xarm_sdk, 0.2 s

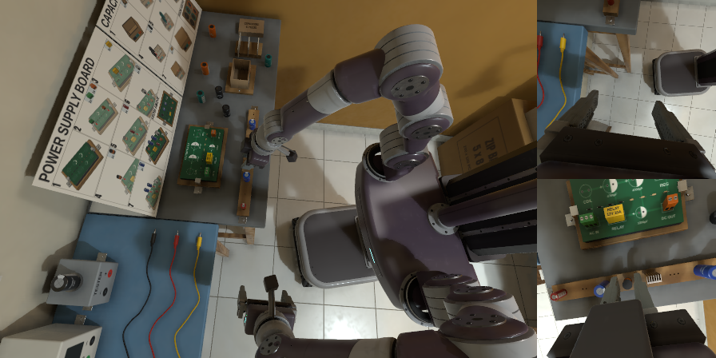R 467 -251 47, 33 -7 -94, -21 -98 0, 27. L 468 125 91, 3 -36 -93, -96 24 -13, 94. Base. Camera 489 63 772, -10 -32 -94, -99 13 6
right.set_servo_cartesian([466.9, -250.7, 46.9, -179.9, -19.5, -11.9])
right.set_gripper_position(243)
left.set_servo_cartesian([467.6, 125.0, 91.4, -172.2, -19.8, -106.8])
left.set_gripper_position(850)
base.move(0.0, 0.0, 0.0)

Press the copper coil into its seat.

right.set_servo_cartesian([466.8, -250.8, 35.0, -179.9, -19.5, -11.9])
left.set_servo_cartesian([467.8, 124.9, 91.2, -172.2, -19.8, -106.8])
base.move(0.2, 0.0, 0.0)
